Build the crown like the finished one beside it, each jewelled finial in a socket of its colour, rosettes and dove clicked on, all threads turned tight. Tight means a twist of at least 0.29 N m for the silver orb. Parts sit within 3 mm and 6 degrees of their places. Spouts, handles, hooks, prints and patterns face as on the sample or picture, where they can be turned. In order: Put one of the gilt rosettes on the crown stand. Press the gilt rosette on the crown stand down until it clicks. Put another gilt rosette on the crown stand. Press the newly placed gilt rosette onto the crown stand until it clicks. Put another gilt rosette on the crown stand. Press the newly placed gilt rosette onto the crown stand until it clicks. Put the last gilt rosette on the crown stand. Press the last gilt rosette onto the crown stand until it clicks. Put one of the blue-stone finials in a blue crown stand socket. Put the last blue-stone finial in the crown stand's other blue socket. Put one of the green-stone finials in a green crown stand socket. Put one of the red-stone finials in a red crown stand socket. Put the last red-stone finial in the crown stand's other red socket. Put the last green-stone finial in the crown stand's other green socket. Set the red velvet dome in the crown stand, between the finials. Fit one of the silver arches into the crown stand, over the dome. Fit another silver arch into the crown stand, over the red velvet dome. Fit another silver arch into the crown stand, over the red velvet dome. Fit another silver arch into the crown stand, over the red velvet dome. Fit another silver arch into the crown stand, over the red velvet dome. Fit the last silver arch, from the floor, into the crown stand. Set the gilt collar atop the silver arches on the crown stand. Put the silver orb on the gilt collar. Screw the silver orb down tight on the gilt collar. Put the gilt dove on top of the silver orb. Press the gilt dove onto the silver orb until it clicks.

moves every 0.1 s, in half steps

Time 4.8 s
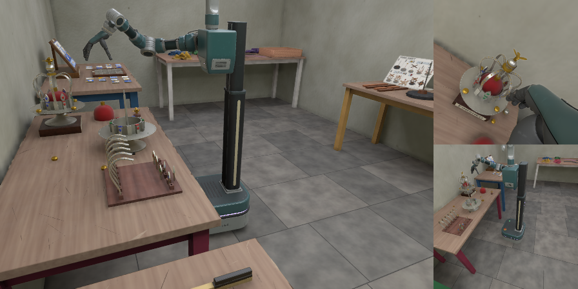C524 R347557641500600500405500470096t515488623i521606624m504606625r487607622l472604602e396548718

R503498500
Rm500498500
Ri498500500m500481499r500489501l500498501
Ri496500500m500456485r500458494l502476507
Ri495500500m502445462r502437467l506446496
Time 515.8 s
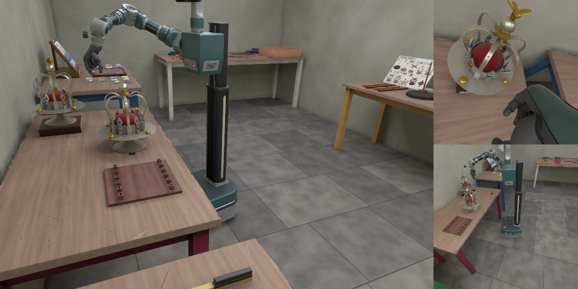C524 R345574633527596494406528518023t515520624i515573625m506543574r490540566l479539559e372504712

R489528535500434507500t500501500i500497500m500501500r500501500l500500501
R493528537500434507500i500500501m500500501e495526565
R496528535499432506500t501511498i501489498m500500499r500500499l500500499e499528567
R500528534497432507500t499500500i499501500m500500501r500499500l501500500e500536569
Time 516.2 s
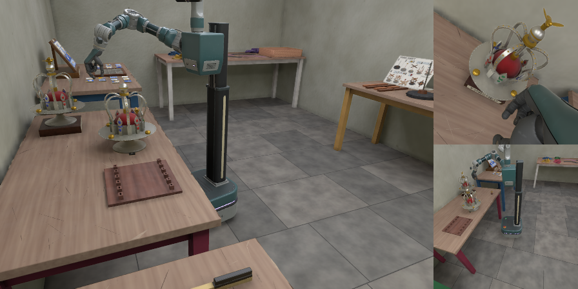C524 R342580642522597507408523469009t516529623i516563624m506544573r490541565l479539559e371510726

R503532535497432507500t500498500l501500500e503538569
R506532535496434505500m500500501r500500501l500500501e506538563
R509530533496434505500
R512530531495436506500
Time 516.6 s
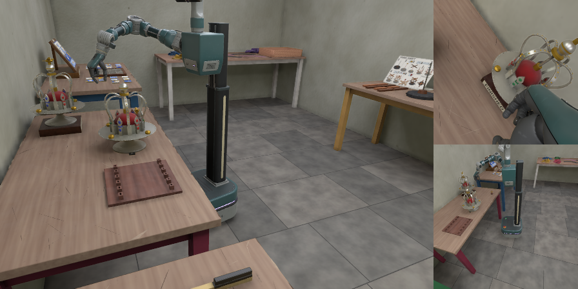C524 R343587650513598513433518428018t515523624i515570625m506544574r490540566l479539560e372518740

R514532529494438505500
R516532528495440504500
R518530529495442504500
R522530526495444504500e511528532
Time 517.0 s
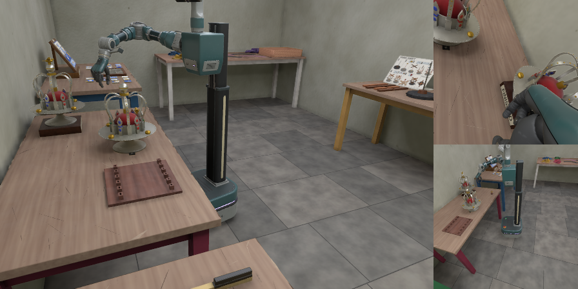C524 R345594656504599513471514405019t515523624i515570625m506544574r490540566l479539560e374527749

R523530525496446501500e508520521
R523530525496446501500
R525532524496444501500
R528532524496442501500
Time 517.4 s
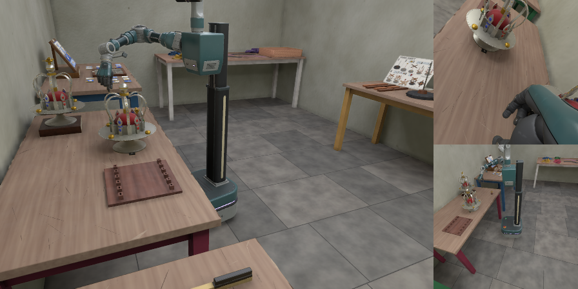C524 R349601661499599511506511401019t515523624i515570625m506544574r490540566l479539560e376532753

R532534524494440499500
R536536526494438499500
R539538526494436499500
R542538527495434496500e494514492
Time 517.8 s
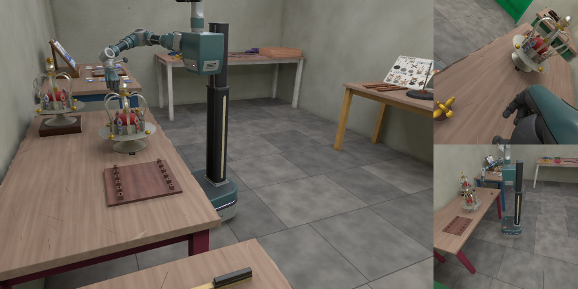C524 R356609666496600506550507414019t515523624i515570625m506544574r490540566l479539560e376537754

R546540526495434496500e490508483
R550542525496436498500e490512483
R554546527498440497500
R558548529498450497500
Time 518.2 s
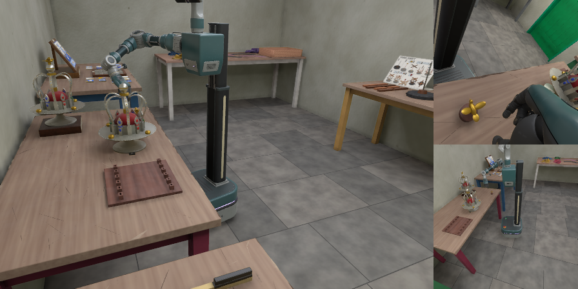C524 R368620673498600501587502451019t515523624i515570625m506544574r490540566l479539560e374540751

R559550527498460497500
R552546524500472497500
R543538518500480497500
R528528512500488500500
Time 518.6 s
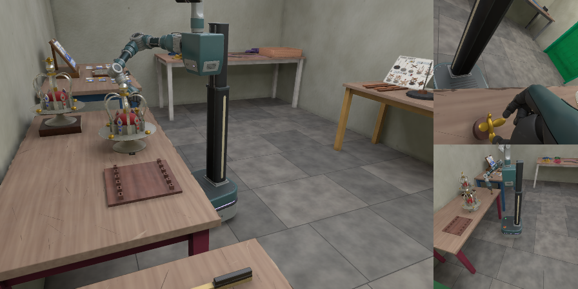C524 R378628677500600500595500468019t515523624i515570625m506544574r490540566l479539560e374544751

R517518507500494500500
R510508503
hold
hold
R502498499
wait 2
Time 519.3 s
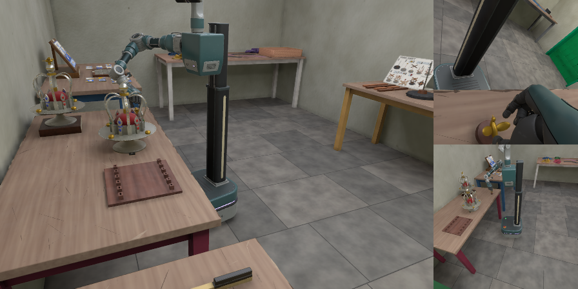C524 R380631678500600500596500471019t515523624i515570625m506544574r490540566l479539560e374545751

R502498499
R500498497
hold
hold
hold
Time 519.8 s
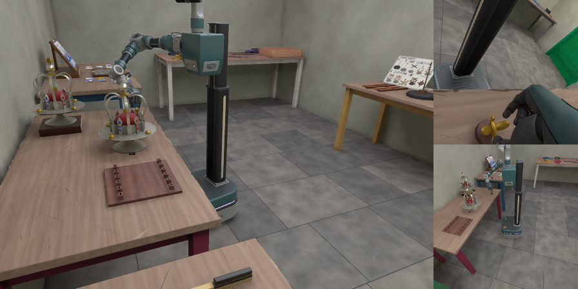C524 R379631678500600500596500471019t515523624i515570625m506544574r490540566l479539560e374545751

R503514500
R504528502500498500500
R504536502e493506487
R504536502500498500500
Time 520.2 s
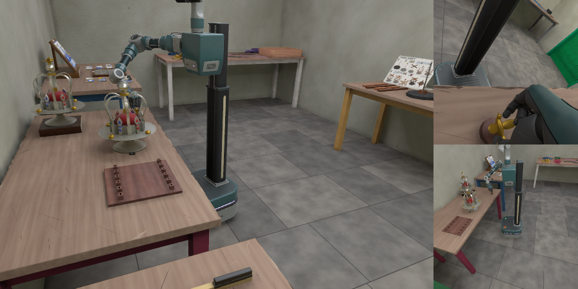C524 R380637678500600500596500471019t515523624i515570625m506544574r490540566l479539560e373546749

R503526500
R503514500
R502504499
hold
hold
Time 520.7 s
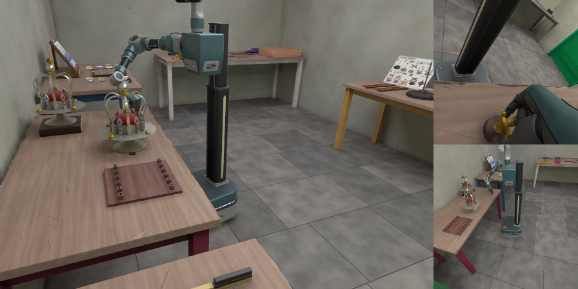C524 R380640678500600500596500472019t515523624i515570625m506544574r490540566l479539560e372548747

hold
R503500500t500504500i500496500
hold
Rt500504500i500495500
Rt499503500i500495500
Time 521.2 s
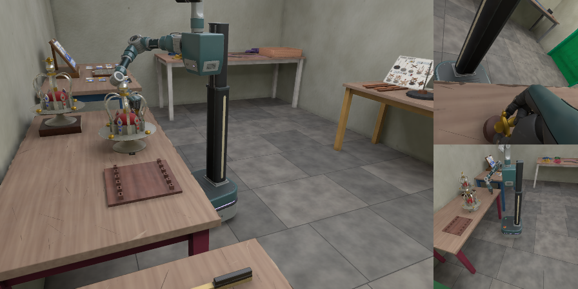C524 R380640678500600500596500472012t515527624i515566625m506544574r490540566l479539560e372548747

Rt499503500i500495500
Rt500503500i501495500
Rt500503500i500495500
Rt500503500i500495500
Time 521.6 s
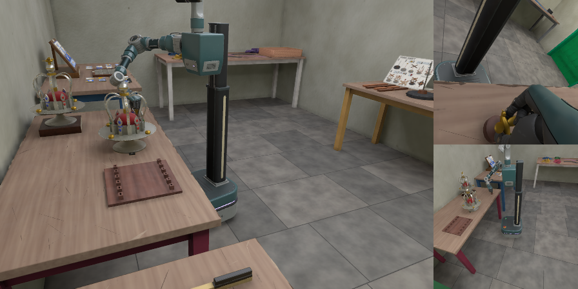C524 R380640678500600500596500472006t515531624i516560626m506544574r490540566l479539560e372548747

Rt500504500i500495500
hold
Rt500501500
Rt500505498i501493497m500500499r500500499l500500499
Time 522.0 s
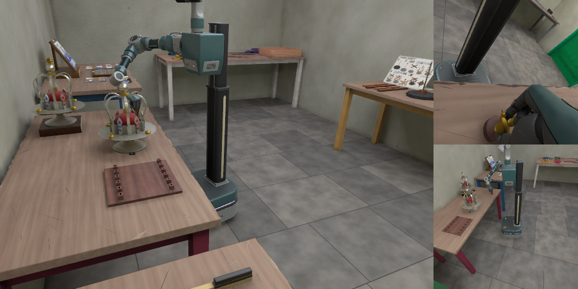C524 R380640678500600500596500472004t515531624i516558626m506544574r490540566l479539560e372548747

Rt501510497i502488496m500500497r500500497l501500497
Rt501512496i502488495
R502494499i502488496m500500497r500500497l501501497
R502488499t501509498i502490497m500500497r500500497l501500497
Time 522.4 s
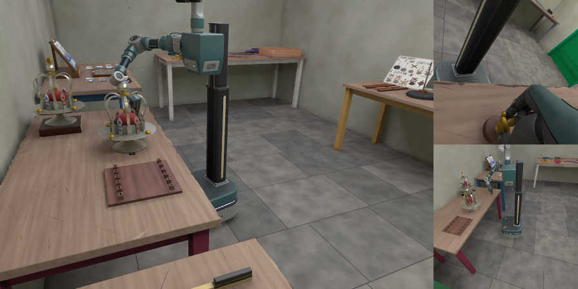C524 R380639678500600500596500472002t515533624i516557625m506544571r491540562l479539556e372547747

R503480500t500505499i501493498m500500497
R503472500t500503499i501494498m500500497r500500497l500500498
R502470499t500504499m500500497r499501498
R502474499i501495498l500501499
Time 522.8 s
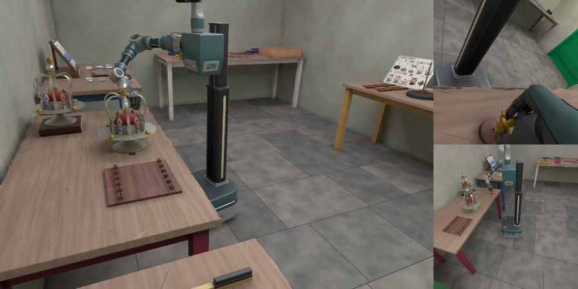C524 R380635678500600500596500472003t515532624i516556625m507544568r490540560l479539554e373546749

R503484500t501506499r499502499l500501499
R503492500
hold
hold
hold
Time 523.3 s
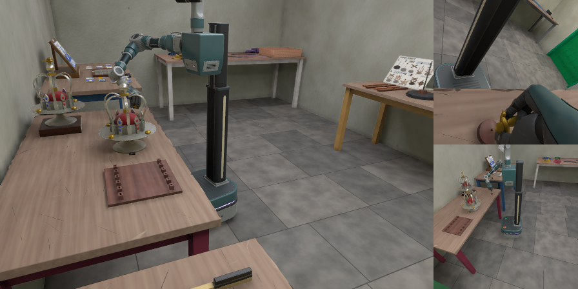C524 R380633678500600500596500472003t515532624i516557625m507544567r490542559l479540553e374545750

R507480475
R512458449
R514442428499502498500e480480458
R517432418499504498500e479476451
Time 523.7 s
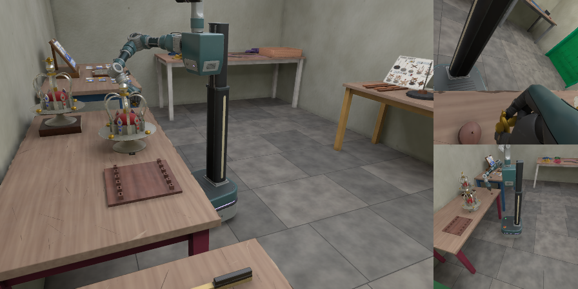C524 R381625669501600500596499471003t516532624i516557625m507544566r490542559l479540553e371543745

R519426410497504500500e479474444
R518424406497504500500e480472438
R519424403497504500500e481474430
R520424402496504498500e484472427
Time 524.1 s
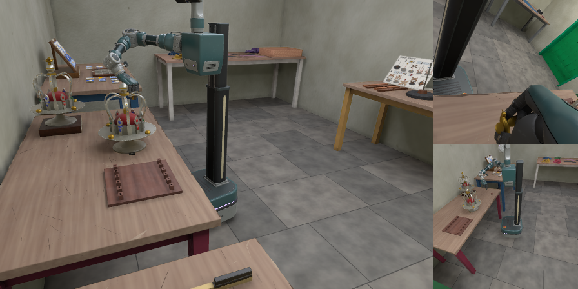C524 R385609648501600498595498469003t516532624i516557625m507544566r490542559l479540553e366537731

R520428402
R519428400497504500500
R521430399496504498500e496476416
R521432399496504498500e501474413
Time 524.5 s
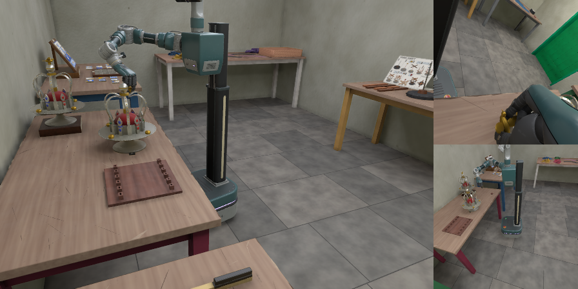C524 R389593626503600496594496466003t516532624i516557625m507544566r490542559l479540553e364530713

R521436396497504500500e507474411
R521436396497504500500i501494498e513476409
R521436396496504498500e519478410
R521438396496506498500e523484409
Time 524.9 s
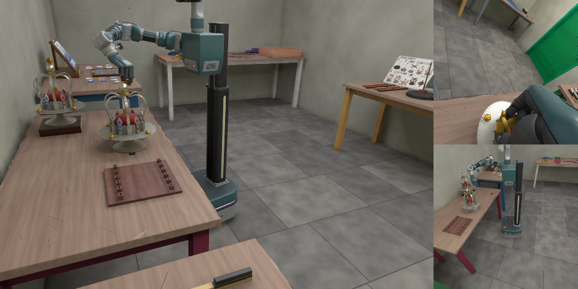C524 R393581606504600495593495464003t516532624i516557625m507544566r490542559l479540553e367525693

R521438396t500506498i500493498e528498408
R521440396497504500500i500494498e534506404
R519450400497504500500i501493498m500500499e540512405
R519460407t500507498i501491497m500501498r500501499l500501499
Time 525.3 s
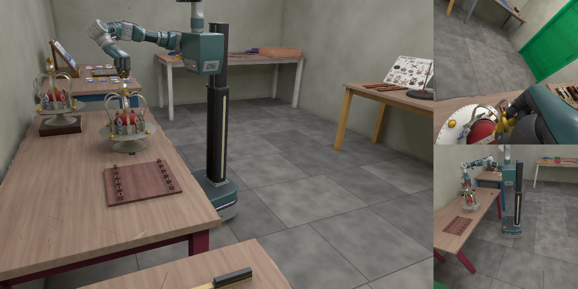C524 R398566581505600493592492461003t515533624i516557625m507544566r490542559l479540553e375525672

R517472421498502501500t501509498i502490497r500501498
R516480437t501510497i502489496m500501498l500501498
R511490457t501509498i502491497m500500498
R507498475t500505499i500494498m500500499
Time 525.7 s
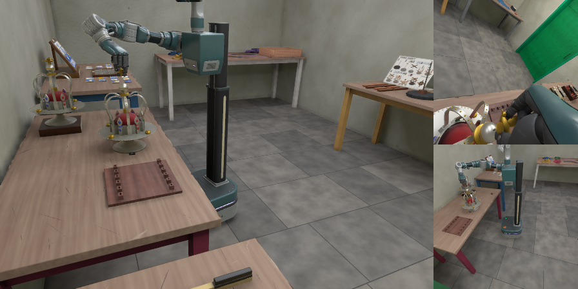C524 R401562567505600493591492460003t515533624i516556625m507545564r490543557l478542552e384525657

R503500490t500504499i500495499m500499501r500500501l501499501
hold
Rm500500502r500499502l501499502
Rm500500502
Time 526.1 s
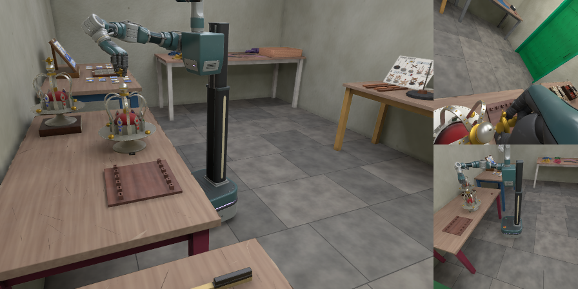C524 R401562565505600492591492460003t515532624i516557626m507544565r490543558l479541552e386525655

hold
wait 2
R504500502t501506499i501494498
Rm500500499
Rr500500499
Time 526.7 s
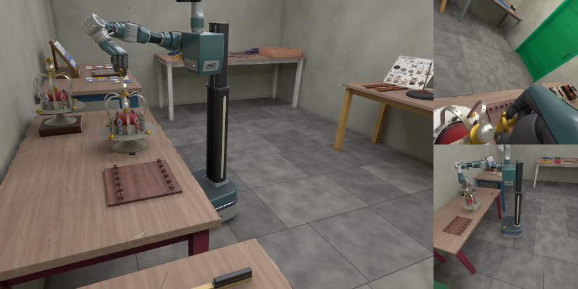C524 R401562565505600492591492460003t516532624i516557626m507544566r490542559l479540553e385525656

Rl500501499
Rt500506498
R504502502i501493498
R504506502499500498500
R504508502
R504508502497498500500
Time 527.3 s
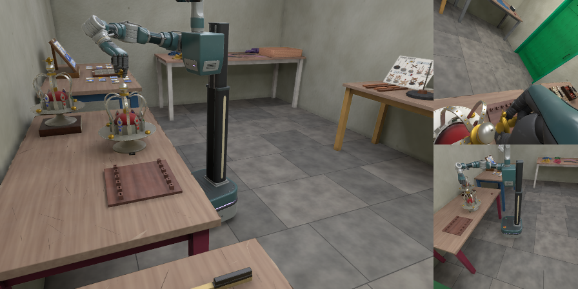C524 R401563565506600492591491460003t515532624i516557626m507544565r490542558l478541552e385526656

R504508502
R503508500
R503508500
R504510502499498498500
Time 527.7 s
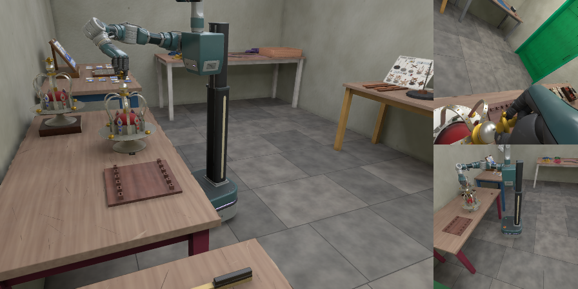C524 R401565565506599491592491461003t515532624i516557626m507544565r490542558l478541552e384527657

R504508502
R504506502
R504506502
R503506500
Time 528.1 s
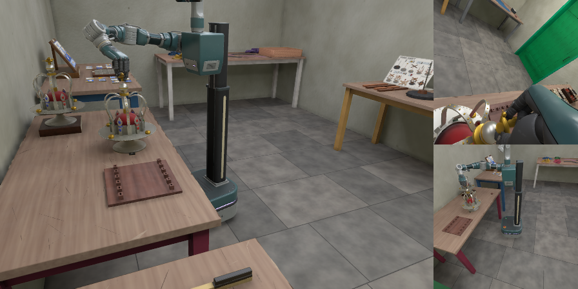C524 R402567566507599490592490462003t515532624i516557626m507544565r490542558l478541552e384529657

R503504500
R503504500
R501504502
R503504500
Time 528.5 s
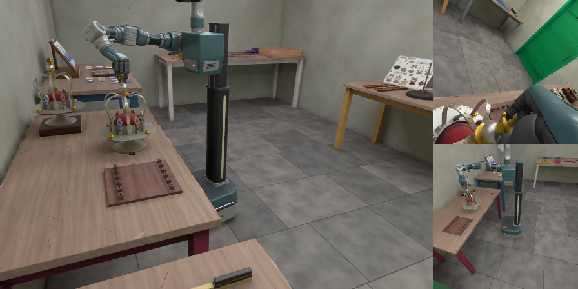C524 R401568565507599490592490462003t515532624i516557626m507544565r490542558l478541552e383529657

R503506500
R503506500
hold
R502502503
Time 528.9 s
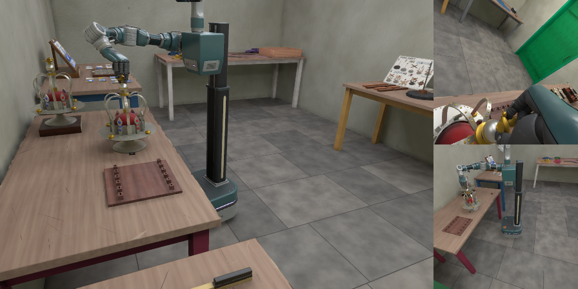C524 R402569565507599490592490462003t515532624i516557626m507544565r490542558l478541552e383530657

Rt500505499i501495498
Rl500499501
R503500500t501506499i501493498
Rt501504499i501494498m500500501
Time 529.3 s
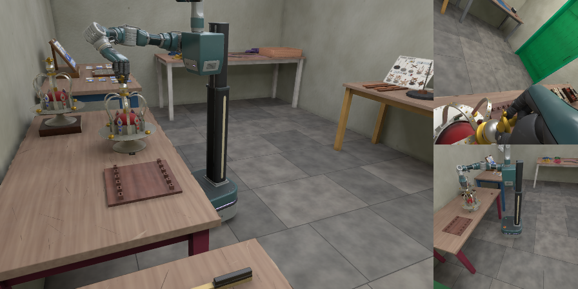C524 R401569565507599490592490462003t515533624i516557626m507544565r490542558l478541553e383530657

Rr500500501
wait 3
R503498500t501503499i501496499
Rt500501500i500499500
Rt500499500i500501500
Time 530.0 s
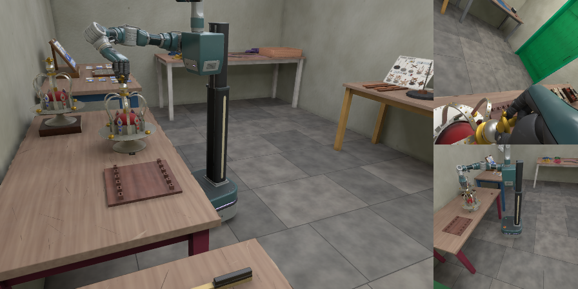C524 R402569565507599490592490462004t515532624i516557626m507544566r490542559l478540553e383530657

Rt500499500i500501500
Rt500498500i500502500
R503498500t500497500i500503500
Rt500494500i499507500m500500501r500500501l500500501
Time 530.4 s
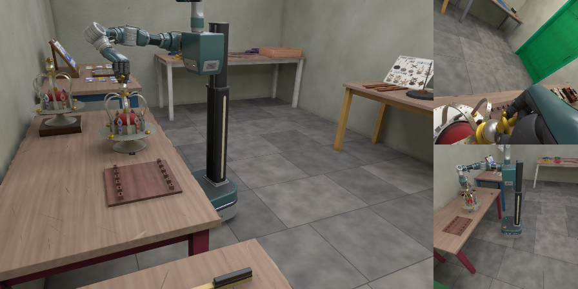C524 R402569565507599490592490462007t515530624i516560626m507544566r490542559l478540553e383530657

R504496502t500492500i499511499m500500502r500500502l500500502
R501490502t500495500r500501503
R500482503m500500502r500501503l500500502
R498474504501500502500i500502500m500500502r500500502
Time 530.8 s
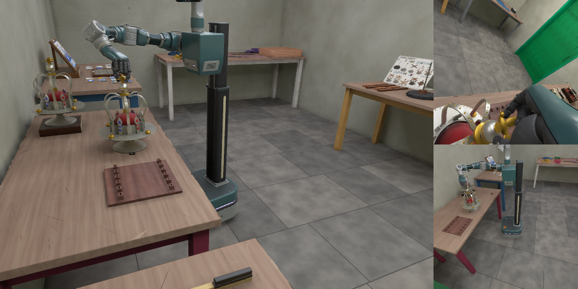C524 R401567565507599490592490462019t515523624i515570625m507544568r490542562l478540556e384529657

R494468505504500502500m499500505r500500502l500500502
R489470505509500506500m499499505
R485476506511502509500r500499502l501500502
R485484506511502509500
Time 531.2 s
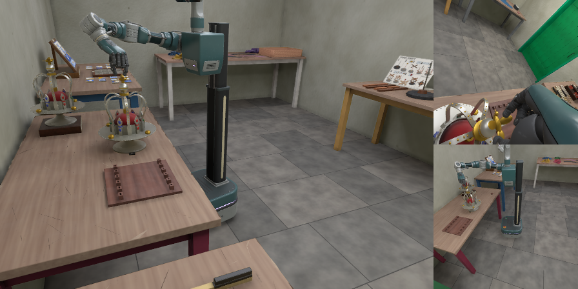C524 R398561567503600496592496461019t515523624i515571625m506543574r490542564l478540558e387525654

R487492507509500506500
Rr500499501l500499501
R501500502501500502500
Rr500499501
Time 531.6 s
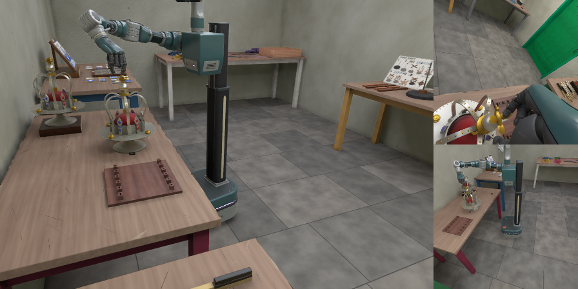C524 R396560567500600500592500461019t515523624i515571625m506543574r490541566l478539559e389524652

hold
hold
R501506504
R499512506
R499514506
